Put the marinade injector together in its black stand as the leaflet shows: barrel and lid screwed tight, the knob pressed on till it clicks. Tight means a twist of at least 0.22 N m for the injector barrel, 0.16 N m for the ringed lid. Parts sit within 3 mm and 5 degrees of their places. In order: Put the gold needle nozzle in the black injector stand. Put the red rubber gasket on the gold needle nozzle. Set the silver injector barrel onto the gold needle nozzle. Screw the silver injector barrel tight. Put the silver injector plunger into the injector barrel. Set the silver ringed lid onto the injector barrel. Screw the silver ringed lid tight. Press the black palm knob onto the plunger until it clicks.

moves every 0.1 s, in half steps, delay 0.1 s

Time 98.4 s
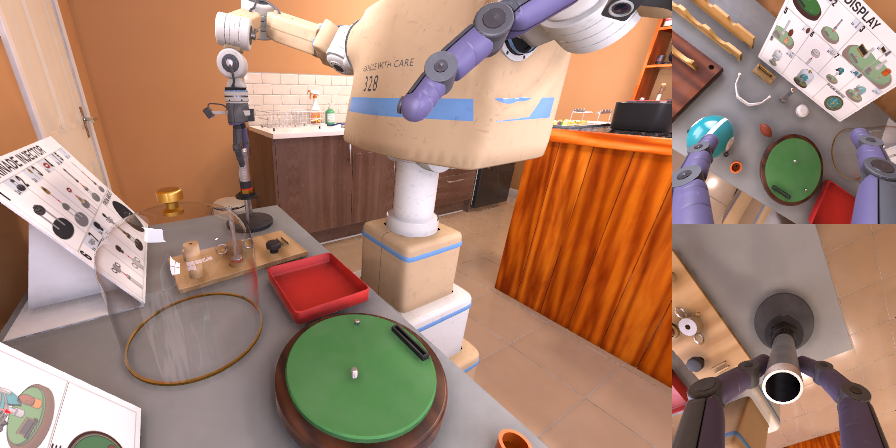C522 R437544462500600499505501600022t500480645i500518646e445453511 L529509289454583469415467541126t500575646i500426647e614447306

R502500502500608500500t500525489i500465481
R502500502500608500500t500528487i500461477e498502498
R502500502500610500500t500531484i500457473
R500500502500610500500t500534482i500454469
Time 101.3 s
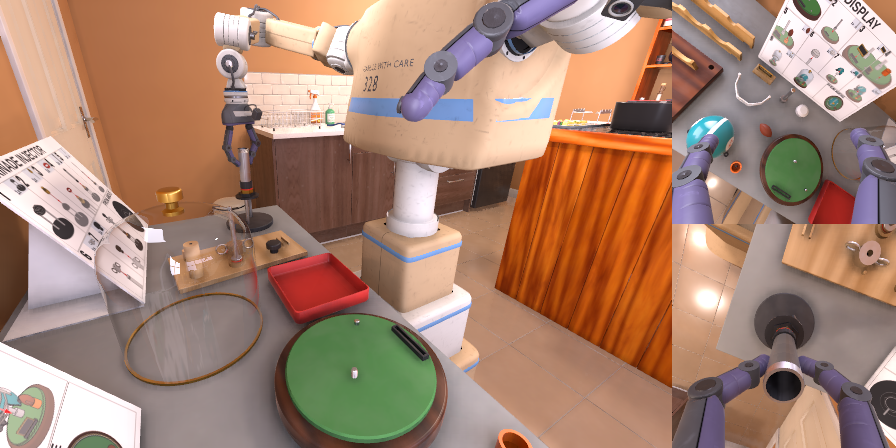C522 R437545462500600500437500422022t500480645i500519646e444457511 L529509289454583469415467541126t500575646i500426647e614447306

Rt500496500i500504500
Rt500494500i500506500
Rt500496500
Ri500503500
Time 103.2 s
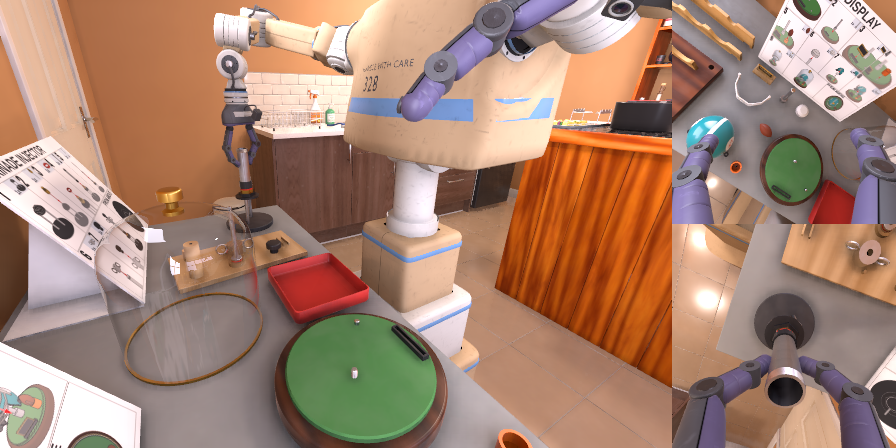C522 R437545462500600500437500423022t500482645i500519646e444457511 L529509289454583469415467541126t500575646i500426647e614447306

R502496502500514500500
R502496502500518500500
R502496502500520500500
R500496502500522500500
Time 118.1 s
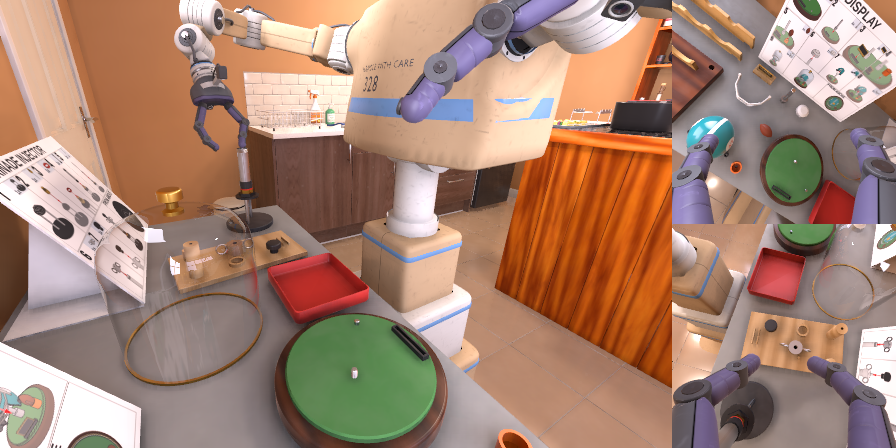C522 R440530426533588466430499429046t500468646i500531647e441460505 L529509289454583469415467541126t500575646i500426647e614447306

R509608462515440536500e489510382
R507612467513442536500e499522383
R507610467513444536500e506534388
R508604469511446535500e515538395
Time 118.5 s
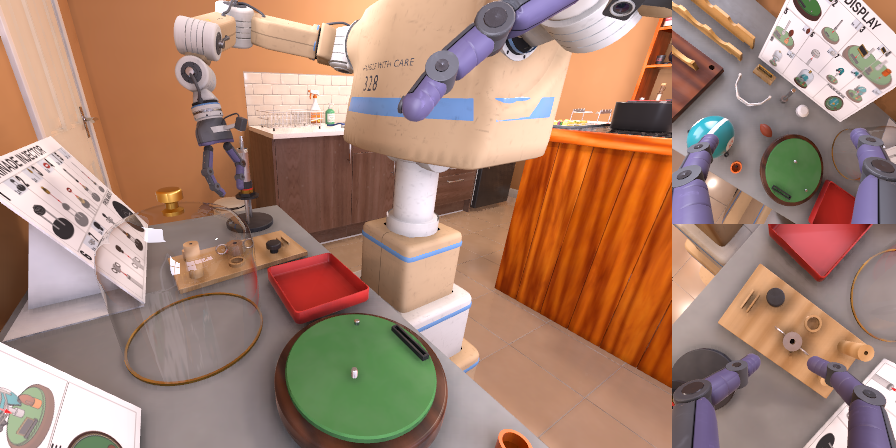C522 R441554417519598490468496405046t500468646i500531647e438462477 L529509289454583469415467541126t500575646i500426647e614446306

R508588473508454529500
R507568481507464523500
R505540489504478516500
R502518498
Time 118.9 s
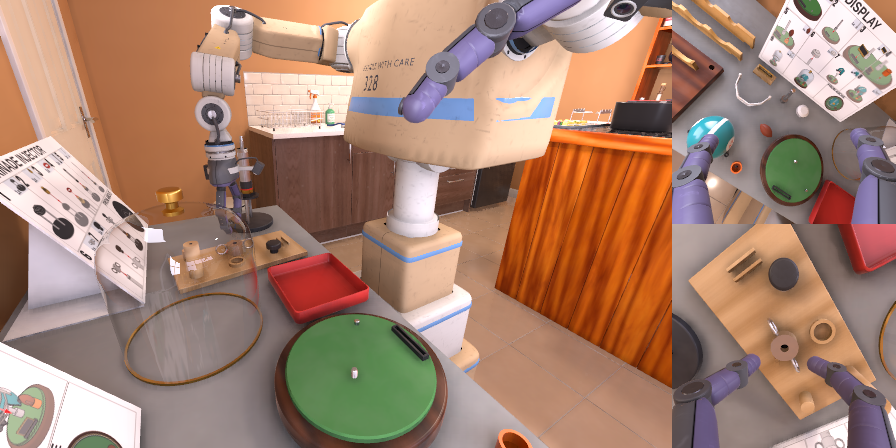C522 R442572412501600501500501400046t500468646i500531647e442470456 L529509289454583469415467541126t500575646i500426647e614446306

R501504504498498502500
R501498504
hold
hold
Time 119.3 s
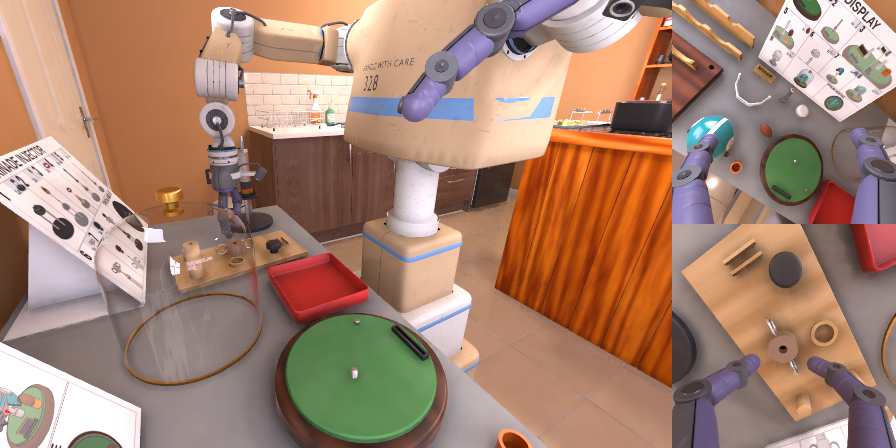C522 R442573412500600500501500400046t500468646i500531647e442471456 L529509289454583469415467541126t500575646i500426647e614446306

hold
R501498504
hold
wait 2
R501520504
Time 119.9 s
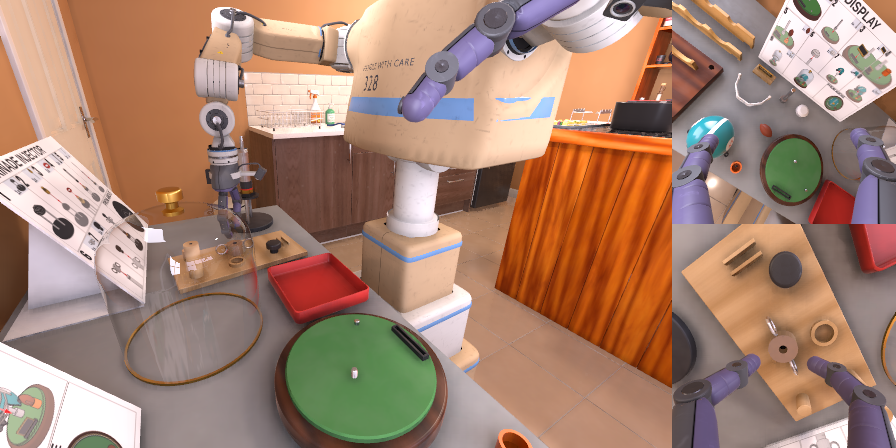C522 R442573412500600500501500400046t500468646i500531647e442471456 L529509289454583469415467541126t500575646i500426647e614446306

R499542504
R499548504
R501544504
R503526504
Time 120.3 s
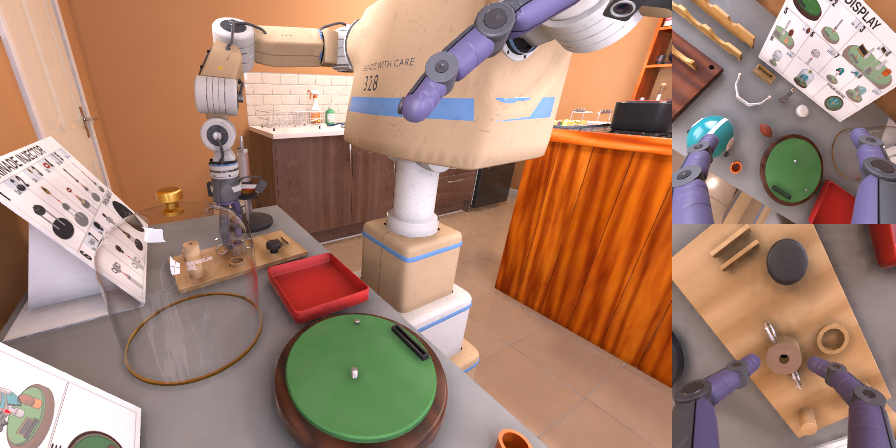C522 R442581412500600500501500400046t500468646i500531647e442476455 L529509289454583469415467541126t500575646i500426647e614446306

hold
hold
Rt500505500i500494500
Rt500502500i500496499
R500498502t500512497i500481495
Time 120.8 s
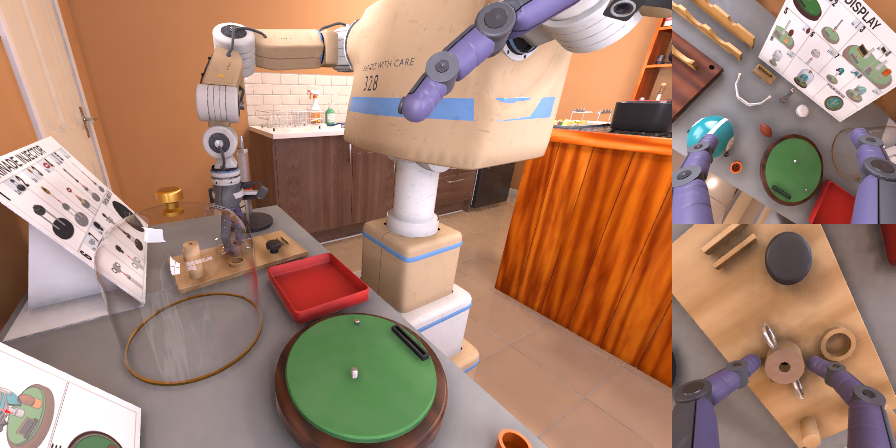C522 R442583412500600500501500400044t500470646i500530647e442479455 L529509289454583469415467541126t500575646i500426647e614446306

Rt500504500i500495500
Rt500500501i500503501
Rt500510498i500486496
Rt500522491i500468485
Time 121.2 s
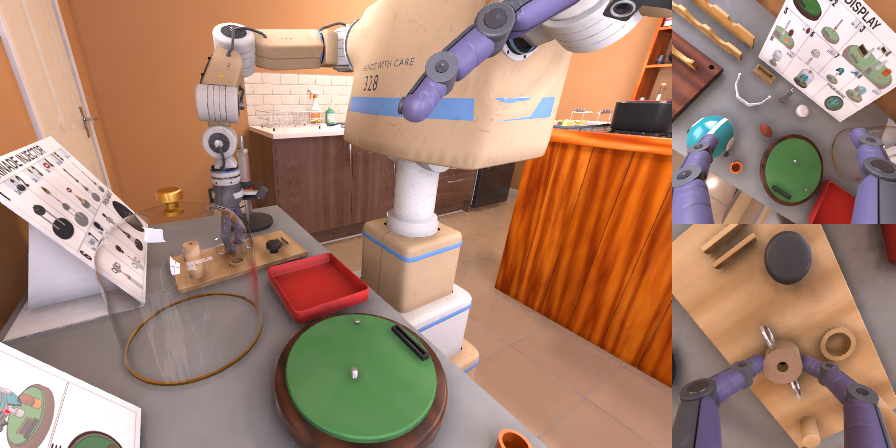C522 R442583412500600500501500400034t500474646i500524646e442479455 L529509289454583469415467541126t500575646i500426647e614446306

Rt500530486i500458476
Ri500459477
R500494502t500530486i500458476
R500490502
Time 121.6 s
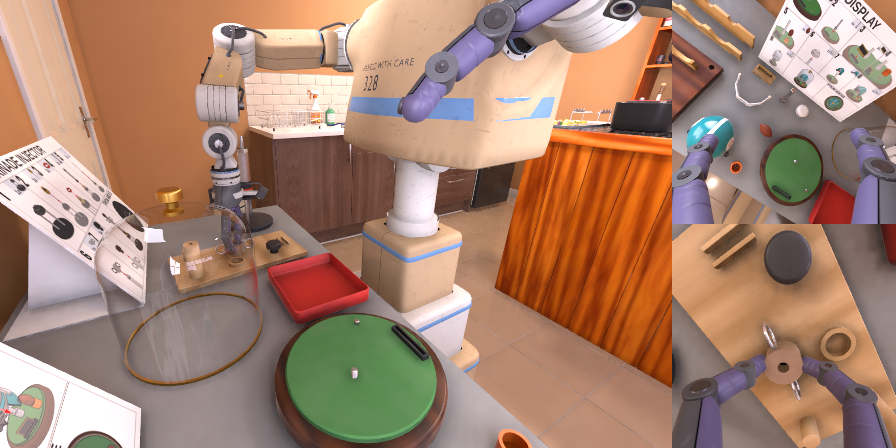C522 R442584412500600500501500400029t500477645i500522645e442479455 L529509289454583469415467541126t500575646i500426647e614446306

R501474504500496500500
R501456506500490500500
R501452508500474500500e497458505
R500452512500456500500e499452506
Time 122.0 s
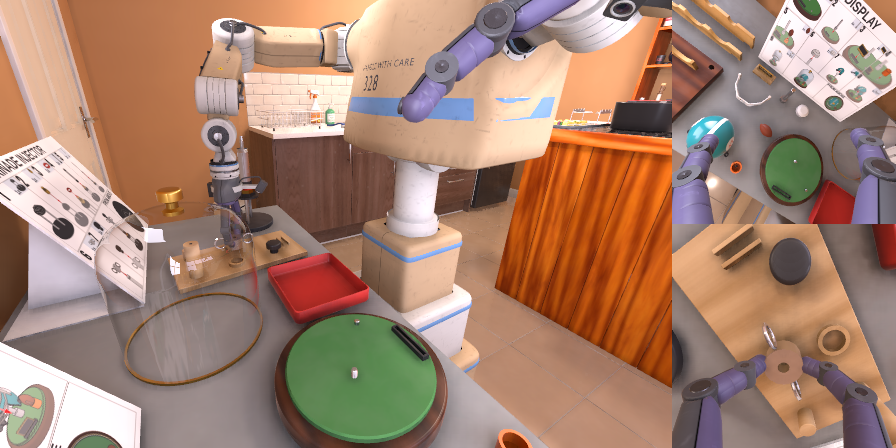C522 R442577412500600500507500400029t500477645i500522645e442473456 L529509289454583469415467541126t500575646i500426647e614447306

R499446518500434500500e500446512
R499436520500416500500e501438518
R499430522500406500500e500442526
R499430522502406500500e502450526
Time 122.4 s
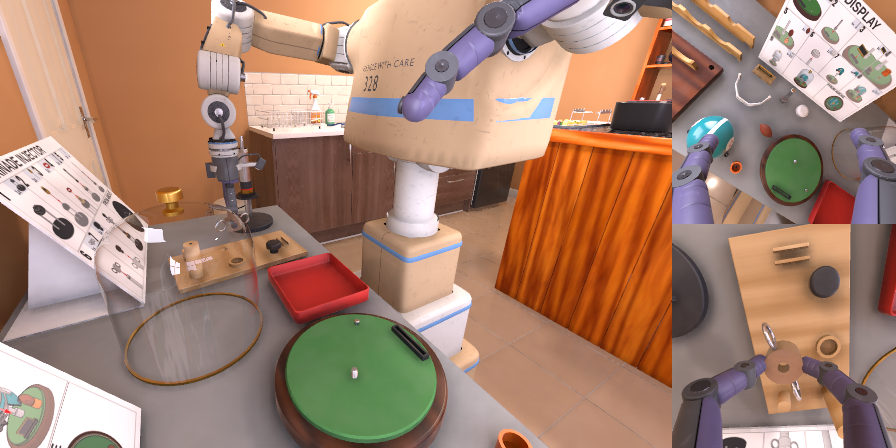C522 R441568415500600499549500413029t500477645i500522645e442464459 L529509289454583469415467541126t500575646i500426647e614446306

R499428524502406500500e506448525
R499428524502406500500e504454530
R499430524500406500500e508454529
R499430522500404500500
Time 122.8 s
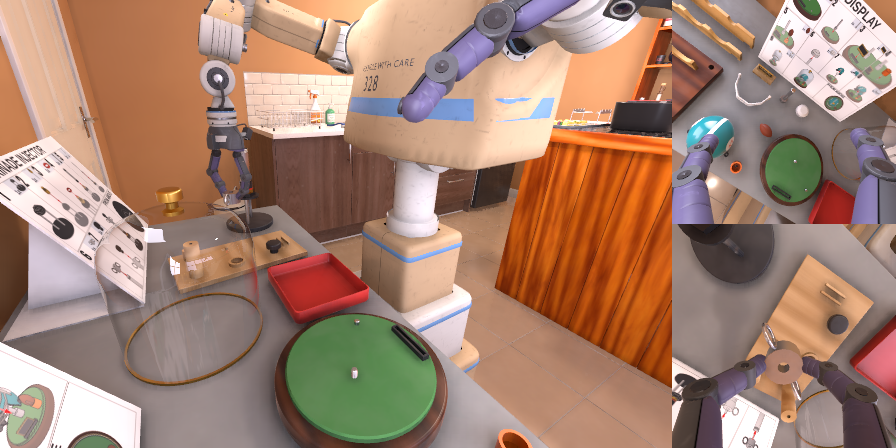C522 R441553420500600500593500464029t500477645i500522645e442453466 L529509289453583470415467541126t500575646i500426647e614447306

R499428522502404500500
R499428522502404500500
R499430524500404500500
R497428525500402500500e517462532
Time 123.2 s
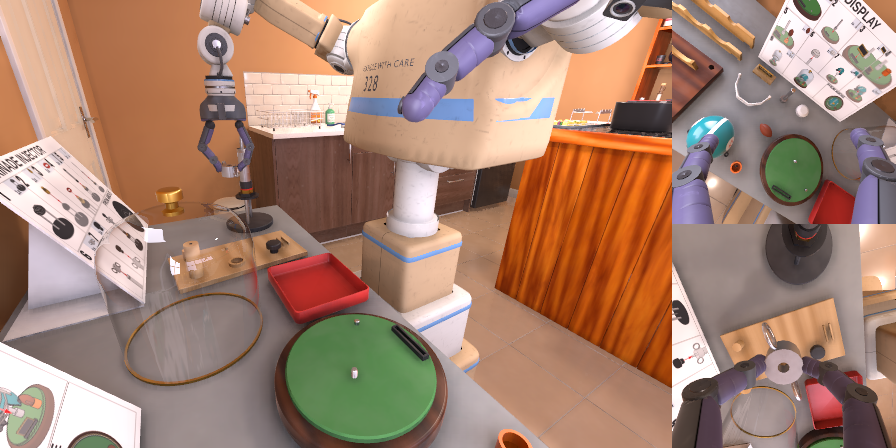C522 R441538424499600500595501532029t500477645i500522645e446441472 L529509289454583469415467541126t500575646i500426647e614447306

R498432527502404500500e518466530
R498438531502404500500e522462529
R500452538502406500500e513478536
R497464549500404500500
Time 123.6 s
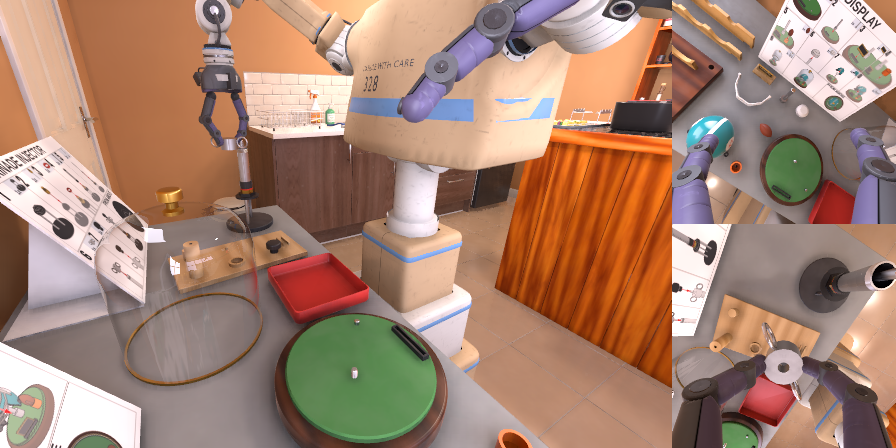C522 R440524429499600500551501586028t500477645i500522645e450433480 L529509289454583470415467541126t500575646i500426647e614447306

R495480561500404498500
R494490570502404500500e498506559
R494496574502404500500
R494496574500404500500
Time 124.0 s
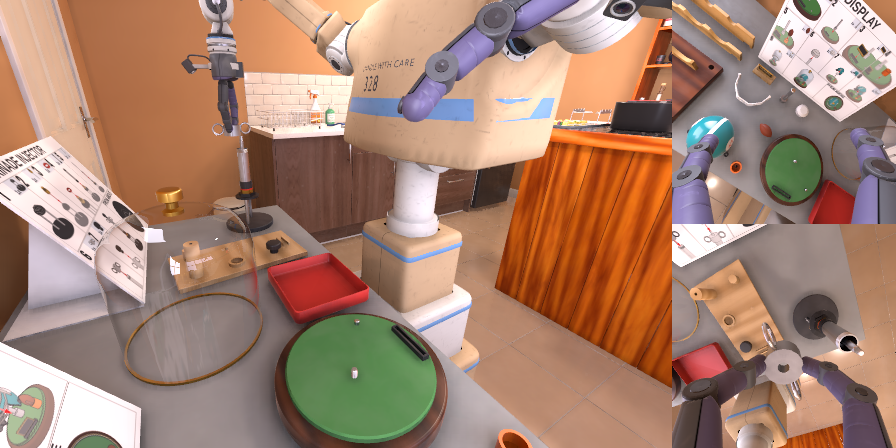C522 R439519441500600500483500599028t500477645i500522645e451432492 L529509289453583470415467541126t500575646i500426647e614447306

R494498572500406500500
R494498572502406500500
R497498563502420500500
R497498549500436500500e515504536
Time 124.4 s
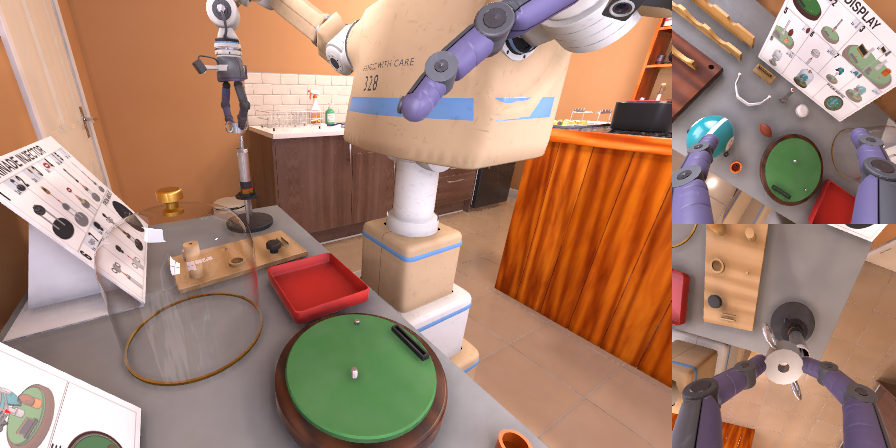C522 R438519456500600500425500566028t500477645i500522645e453434506 L529509289453583470415467541126t500575646i500426647e614447306

R500498528500464500500
hold
hold
hold
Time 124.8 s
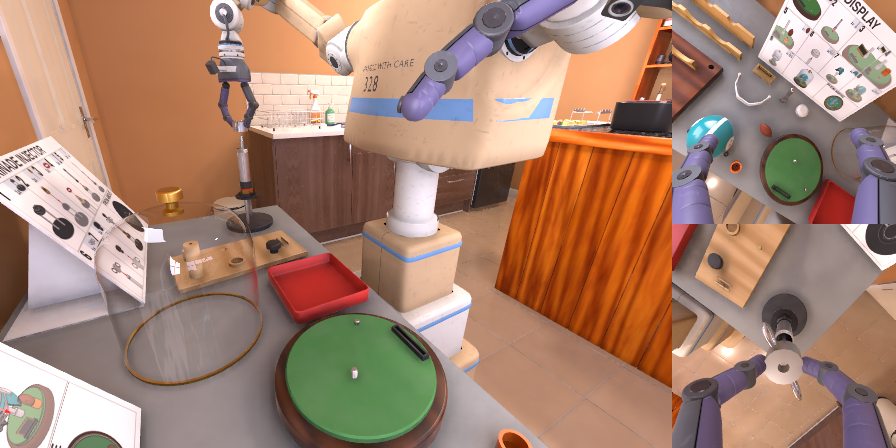C522 R437519462500600499408501540028t500477645i500522645e455434512 L529509289454583469415467541126t500575646i500426647e614447306

hold
R500512502500494502500
R500524500500488502500
R502526500
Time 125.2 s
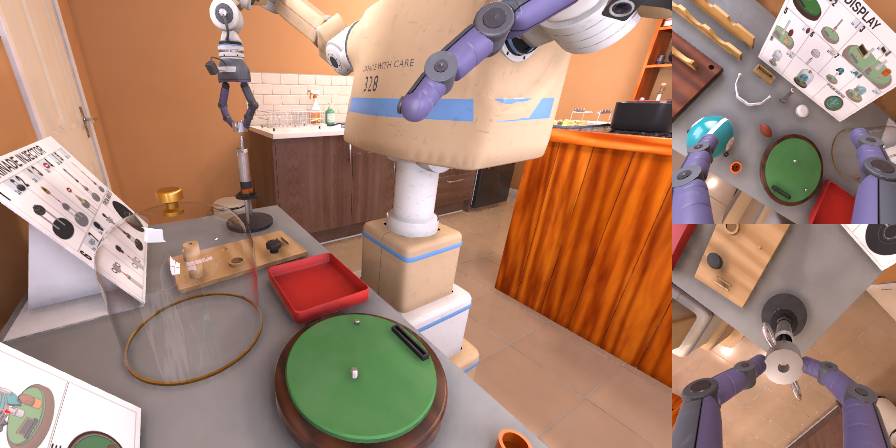C522 R437520462500600500408500539028t500477645i500522645e455435512 L529509289454583469415467541126t500575646i500426647e614447306

R502520502e487516496
R502516502500500500500e486520500
R502512502e488518500
hold
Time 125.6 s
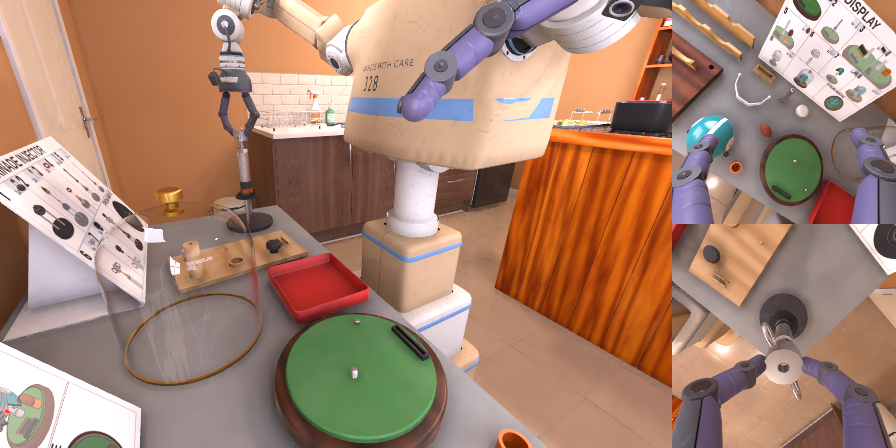C522 R437526462500600500407500535028t500477645i500522645e452438511 L529509289454583469415467541126t500575646i500426647e614447306

hold
hold
R502512502
R502526502
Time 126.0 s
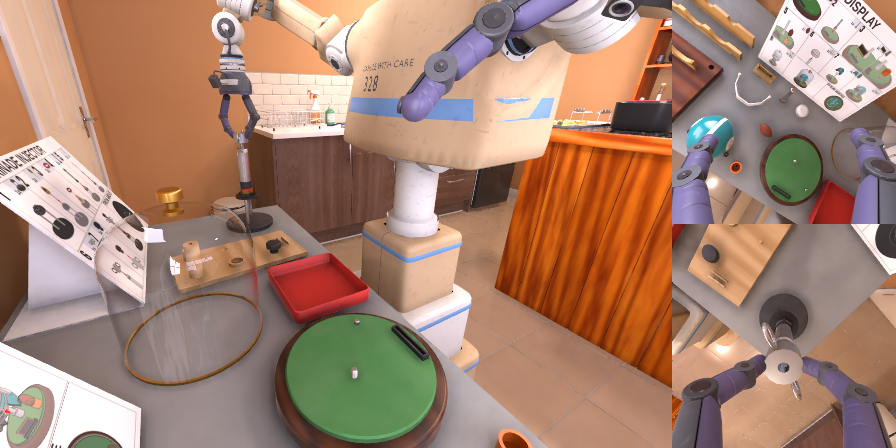C522 R437527462500600500406500535028t500477645i500522645e452439511 L529509289454583469415467541126t500575646i500426647e614447306

R500528502
R500520502500506500500
R501508504500544500500
R503500504500584500500
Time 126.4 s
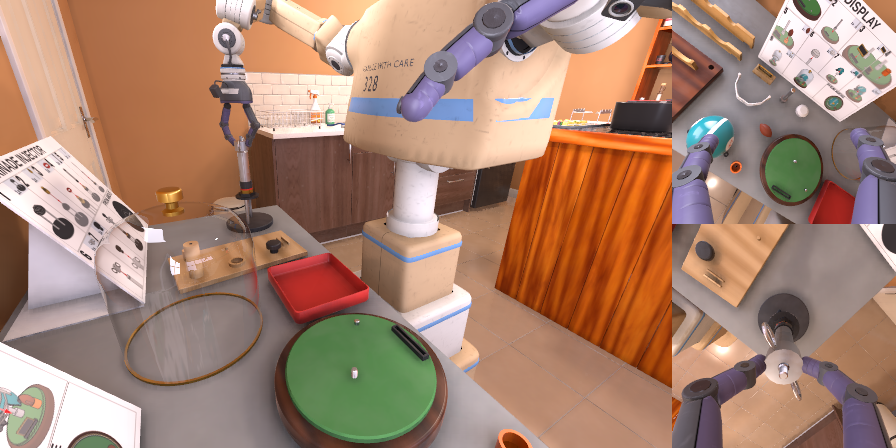C522 R437532462500600500407500537028t500477645i500522645e450442510 L529509289454583469415467541126t500575646i500426647e614447306

R502500502500604500500
R500500502500608500500e498502498
R501500504500608500500
R503500504500610502500
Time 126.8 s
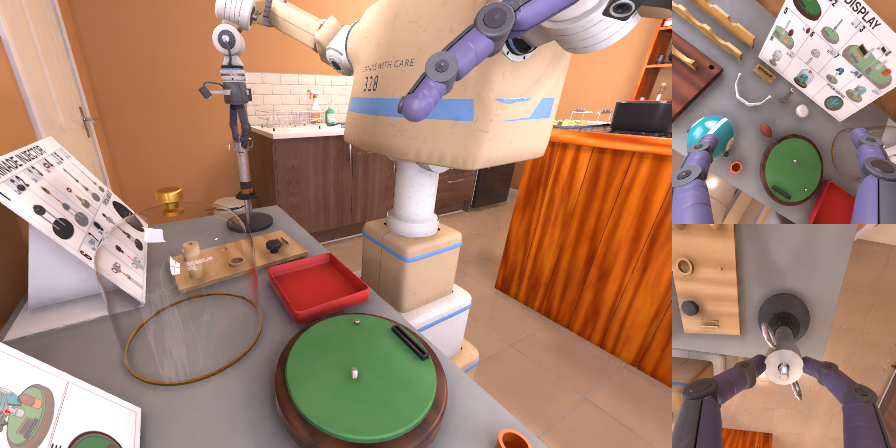C522 R437532462500600500451500587028t500477645i500522645e449443511 L529509289454583469415467541126t500575646i500426647e614447306

R502500502500610502500
R502500502500606500500e498502498
R502500502500610500500
R502500502500610500500
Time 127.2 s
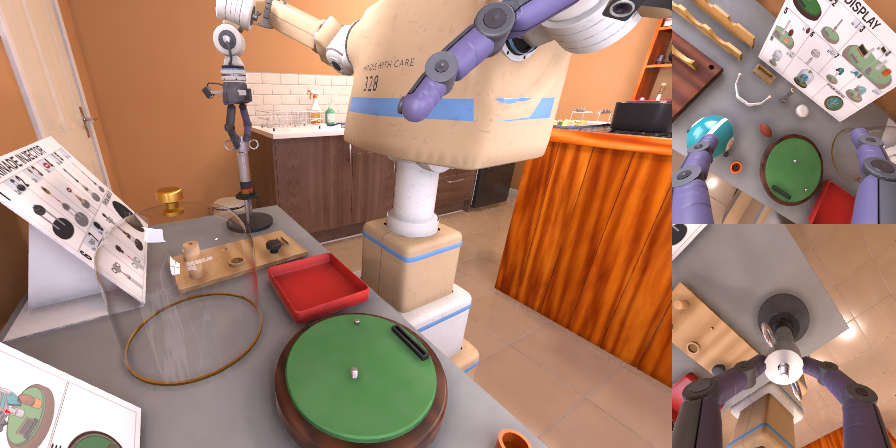C522 R437532462500600500528500596028t500477645i500522645e449444511 L529509289454583469415467541126t500575646i500426647e614447306

R502500502500610500500
R503500504500610500500e498504500
R503500504500608500500
R502500502500608500500
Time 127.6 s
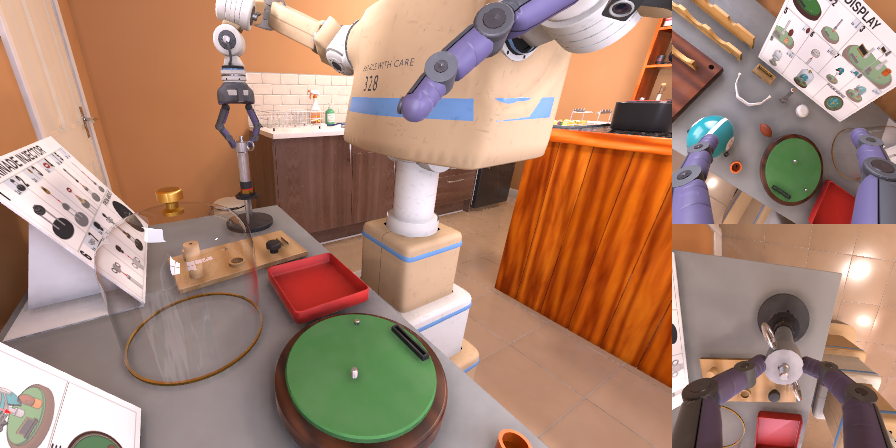C522 R437532462500600500588500547028t500477645i500522645e448445512 L529509289454583469415467541126t500575646i500426647e614447306

R502500502500608500500e498502498
R500500502500610500500
R502500502500608500500
R502500502500610500500e498504500
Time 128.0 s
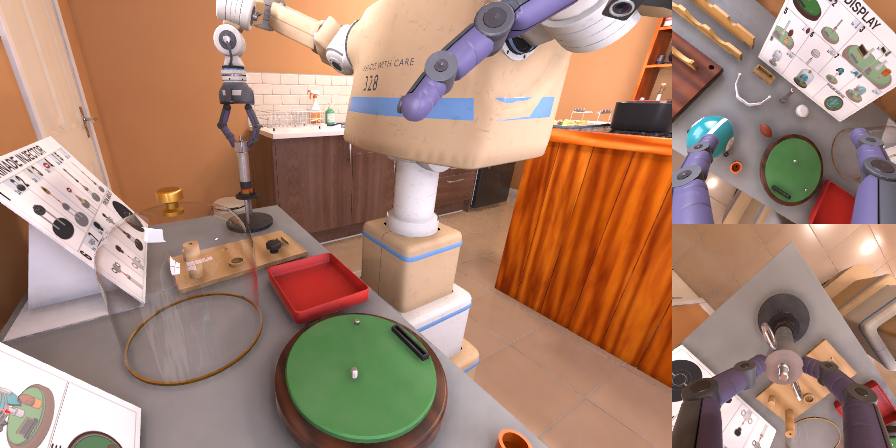C522 R437532462500600500595500470028t500477645i500522645e448446512 L529509289454583469415467541126t500575646i500426647e614446306

R502500502500608500500
R502500502500608500500
R500500502500608500500e498502498
R500500502498608500500
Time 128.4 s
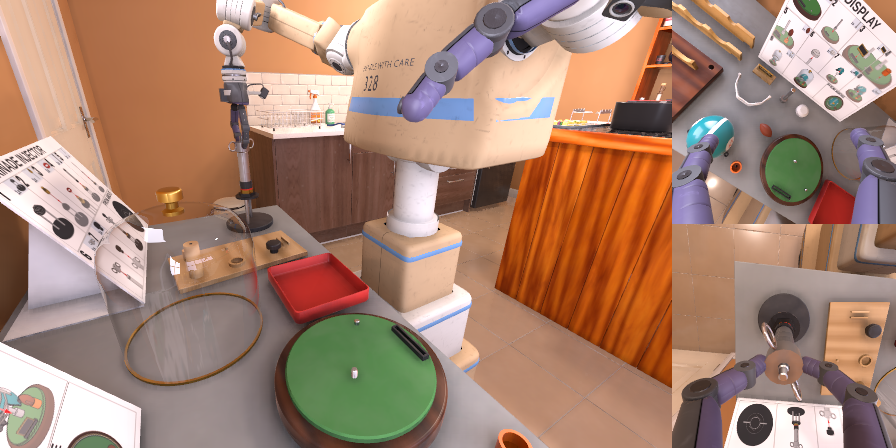C522 R437532462500600500544500410028t500477645i500522645e448447512 L529509289454583469415467541126t500575646i500426647e614447306

R502500502498608500500
R502500502500606500500
R500500502500608500500e497502494
R500500502500610500500
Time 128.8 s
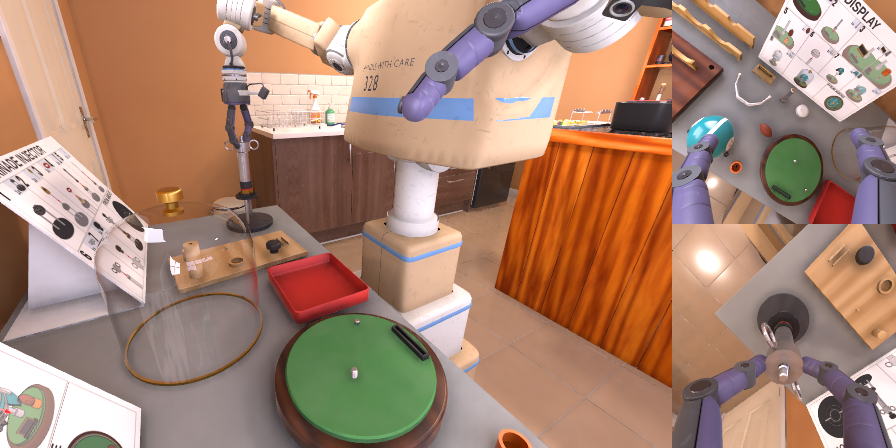C522 R437533462499600500468499405028t500477645i500522645e447448513 L529509289454583469415467541126t500575646i500426647e614447306

R500500502500610500500
R500500502500602500500e498502498
R500500502498564500500
hold
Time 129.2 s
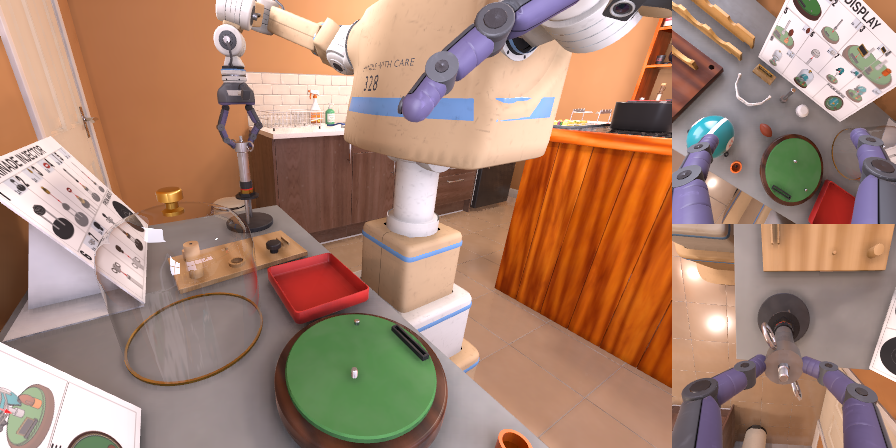C522 R437533462500600500411500455028t500477645i500522645e447449512 L529509289454583469415467541126t500575646i500426647e614447306

R502500502500504500500
hold
hold
Rt500522491i500466484
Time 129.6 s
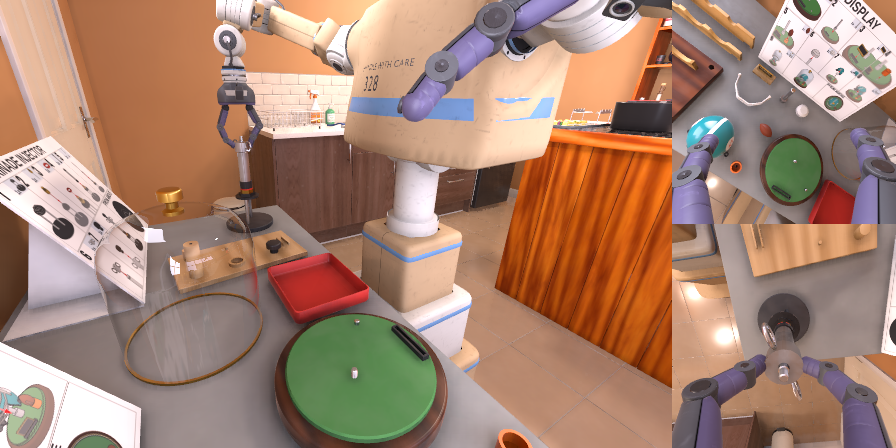C522 R437533462500600500406500466028t500477645i500522645e447449512 L529509289454583469415467541126t500575646i500426647e614447306

Rt500508498i500488497
Rt500499500i500501500
Rt500497500i500503500
Rt500495500i500504500
R500498502t500494500i500506500
Rt500496501i500506501
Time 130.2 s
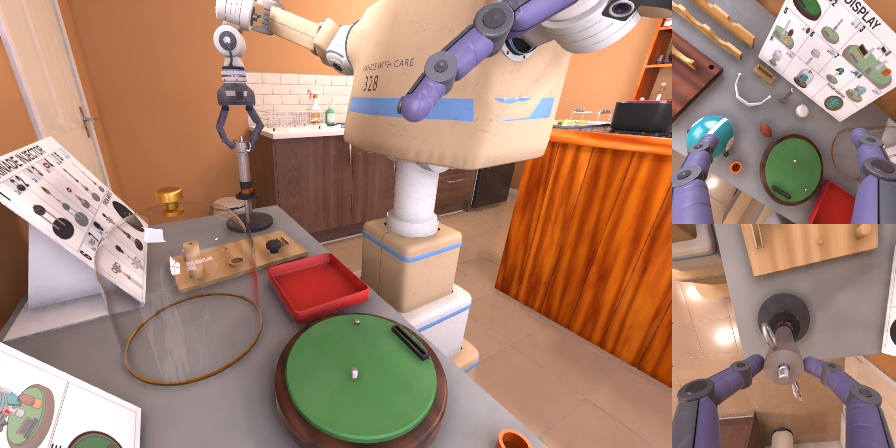C522 R437533462500600500406500465038t500472645i500526646e447449512 L529509289454583469415467541126t500575646i500426647e614447306

Ri500504501
R502496502500498500500t500499501
R502496502500494500500
R502492502500484500500
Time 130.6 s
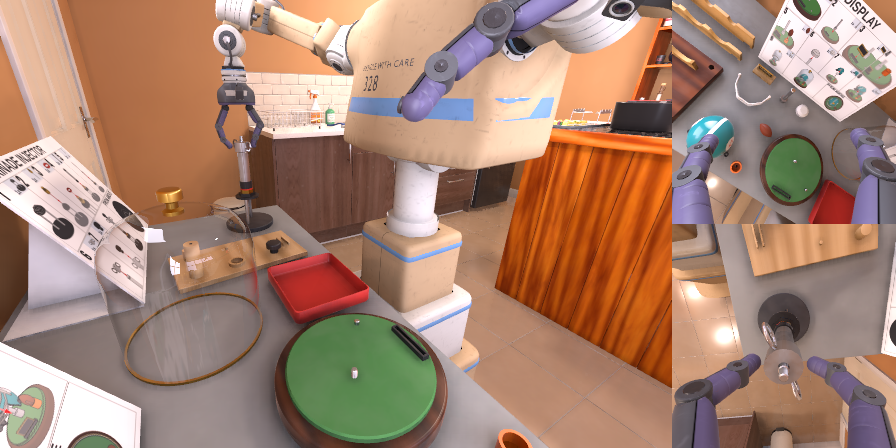C522 R437533462500600500407500464046t500469646i500531647e447449512 L529509289454583469415467541126t500575646i500426647e614447306

R500484502500452500500e508480499
R500476502500420500500e514468498
R502470502500406500500e514470498
R504470501500402500500e510480501
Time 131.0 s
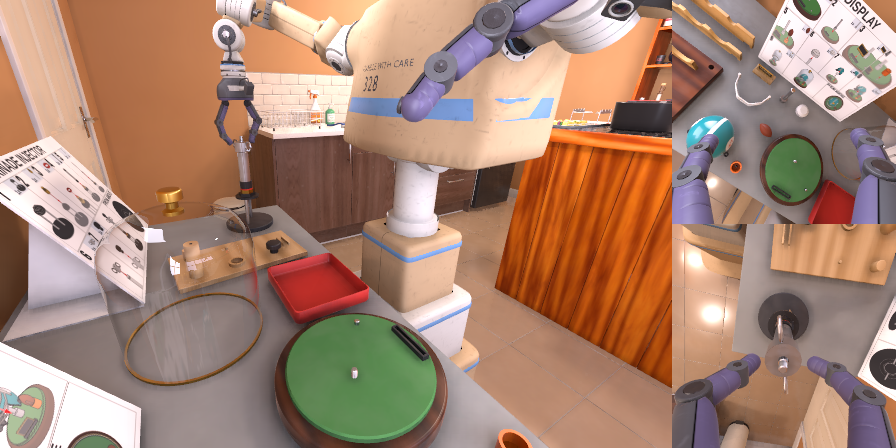C522 R437529462500600500428500430046t500469646i500531647e449445512 L529509289454583469415467541126t500575646i500426647e614447306

R502480502500398500500e506488499
R500492502500398500500e502494498
R500498502500398500500e499496496
R502498502500396500500
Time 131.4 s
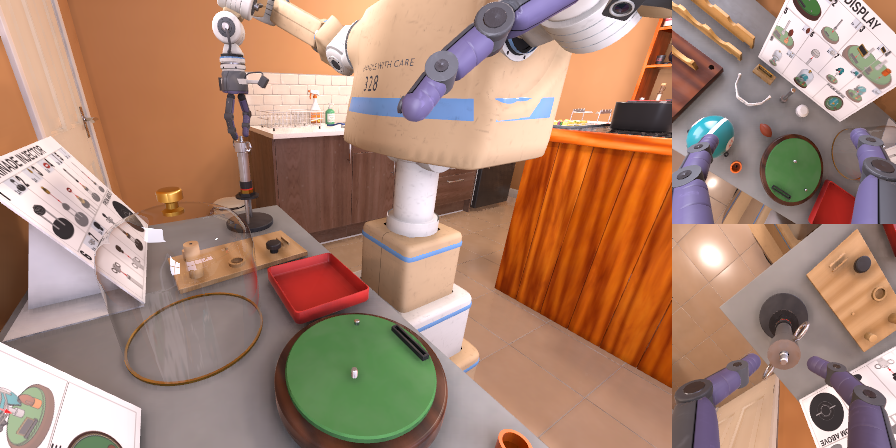C522 R437526462500600500494500400046t500469646i500531647e450442513 L529509289454583469415467541126t500575646i500426647e614447306

R502498502500396500500
R502498502500394500500
R502498502500398500500e503492495
R502498502500396500500
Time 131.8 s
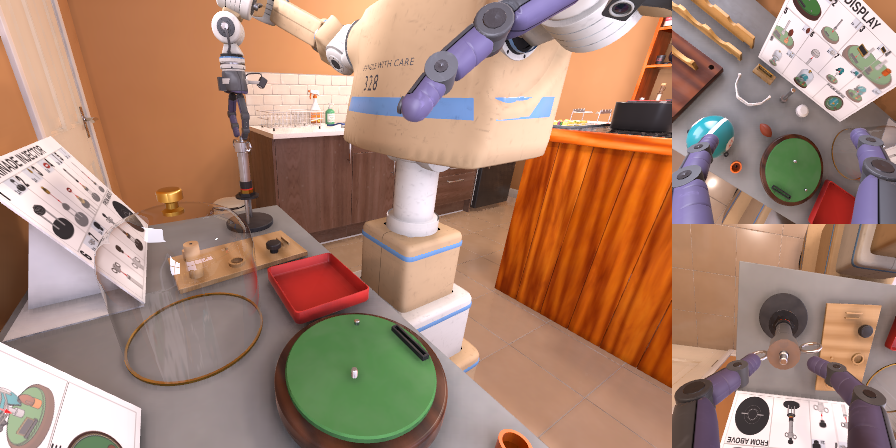C522 R437526462500600499565499424046t500469646i500531647e450442513 L529509289454583469415467541126t500575646i500426647e614446306

R502498502500396500500
R502498502500396500500
R503498504500396502500
R503498504500396502500
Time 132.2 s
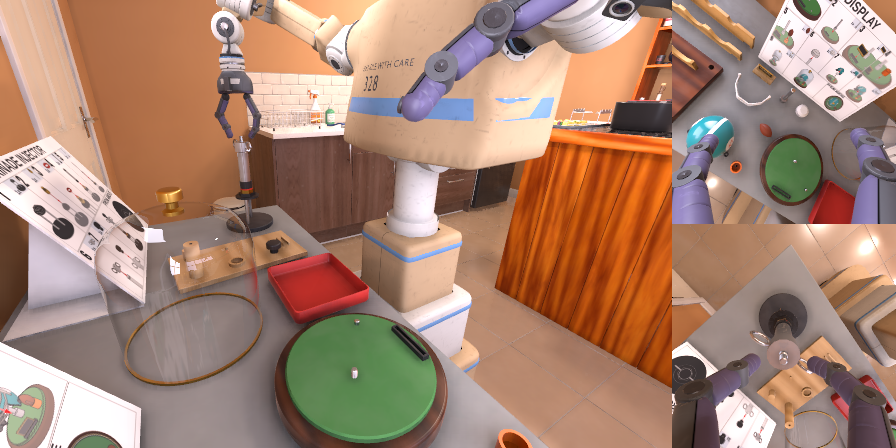C522 R437526462501600500599499489046t500469646i500531647e451441512 L529509289454583469415467541126t500575646i500426647e614447306

R502498502500398500500
R500500502500396500500
R500510502500398500500e499498496
R500522502500398500500e495502495
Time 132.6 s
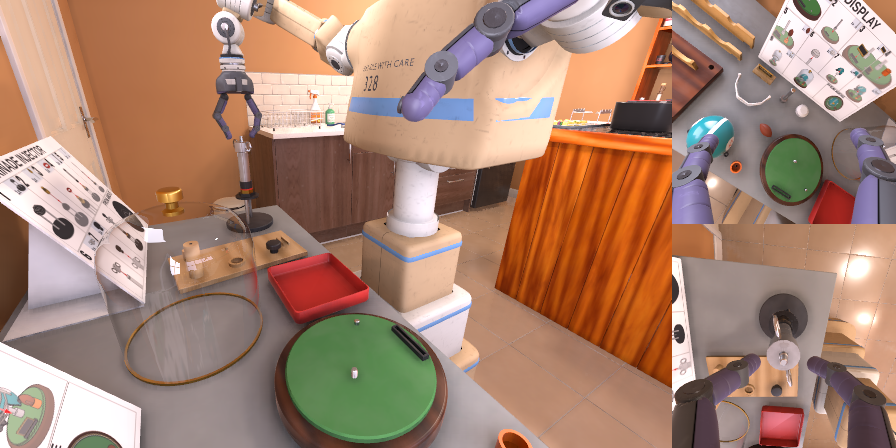C522 R437527462500600500579500561046t500469646i500531647e450441512 L529509289454583469415467541126t500575646i500426647e614447306

R502528502500396500500e493506493
R502526502498402500500e493508495
R500514502498438500500
R500504502
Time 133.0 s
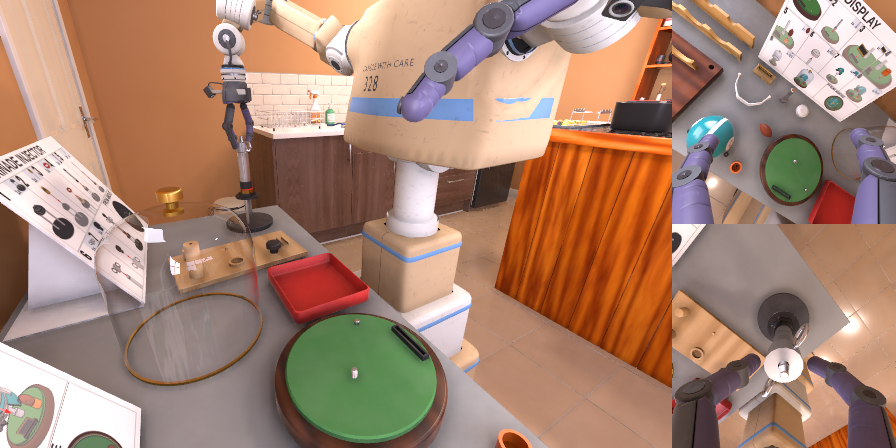C522 R437532462501600500520500598046t500469646i500531647e449442511 L529509289454583469415467541126t500575646i500426647e614447306

hold
R503498504500500502500
hold
R502496502500500500500
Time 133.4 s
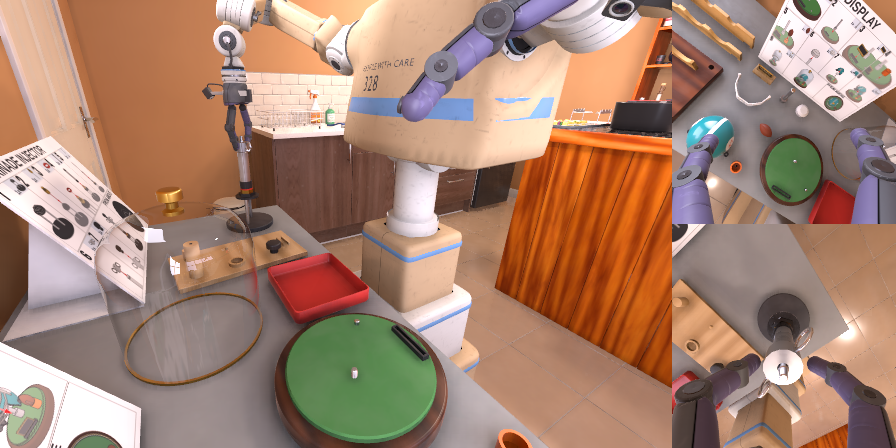C522 R437533462500600500516500599046t500469646i500531647e449443511 L529509289454583469415467541126t500575646i500426647e614447306

hold
R500498502
Rt500506500i500494500
Rt500504499i500495499
Rt500514496i500480494
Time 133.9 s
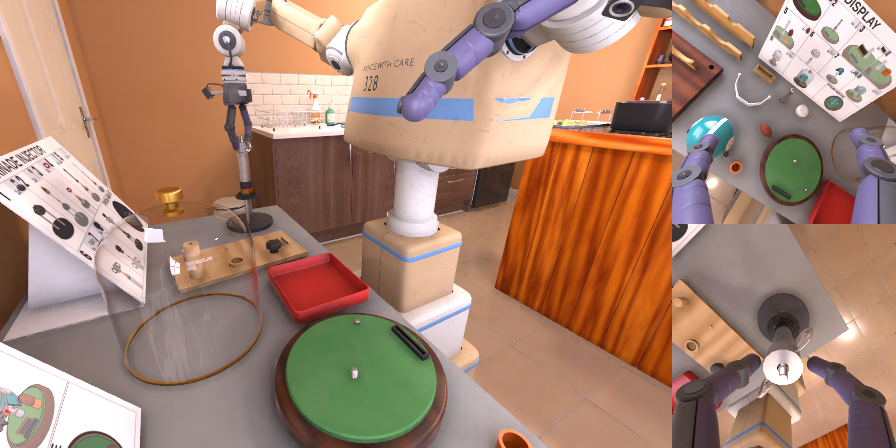C522 R437533462500600500516500599040t500472646i500528647e449443511 L529509289454583469415467541126t500575646i500426647e614447306

Rt500505500i500495500
Rt500500501i500499501
Rt500512496i500482494
Rt500525489i500465483
